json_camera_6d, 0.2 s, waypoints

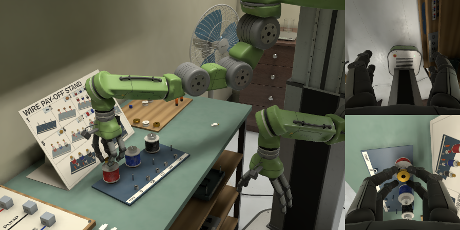R -203 141 1183, 2 89 45, -77 -27 58, 19, tips 18 -17 147, 18 18 147, -18 16 147, -18 -17 147. L 276 244 1097, 3 89 45, -74 -28 61, 126, tips 18 74 147, 18 -74 147, -18 -74 147, -18 74 147. Base. Camera 748, -3 -89 -45
{"right": {"position": [-0.203, 0.141, 1.183], "rotation": [-0.641, 0.359, -0.678, -0.767, -0.274, 0.580], "gripper": 0.019, "thumb": [0.018, -0.017, 0.147], "index": [0.018, 0.018, 0.147], "middle": [-0.018, 0.016, 0.147], "ring": [-0.018, -0.017, 0.147]}, "left": {"position": [0.276, 0.244, 1.097], "rotation": [-0.671, 0.349, -0.654, -0.741, -0.282, 0.609], "gripper": 0.126, "thumb": [0.018, 0.074, 0.147], "index": [0.018, -0.074, 0.147], "middle": [-0.018, -0.074, 0.147], "ring": [-0.018, 0.074, 0.147]}, "base": [0.000, 0.000, 0.000]}

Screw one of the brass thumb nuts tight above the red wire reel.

{"right": {"position": [-0.204, 0.142, 1.183], "rotation": [-0.242, 0.444, -0.863, -0.970, -0.086, 0.227], "gripper": 0.017, "thumb": [0.018, -0.016, 0.147], "index": [0.018, 0.017, 0.147], "middle": [-0.018, 0.016, 0.147], "ring": [-0.018, -0.017, 0.147]}, "left": {"position": [0.275, 0.244, 1.097], "rotation": [-0.671, 0.350, -0.654, -0.741, -0.281, 0.610], "gripper": 0.126, "thumb": [0.018, 0.074, 0.147], "index": [0.018, -0.074, 0.147], "middle": [-0.018, -0.074, 0.147], "ring": [-0.018, 0.074, 0.147]}, "base": [0.000, 0.000, 0.000]}
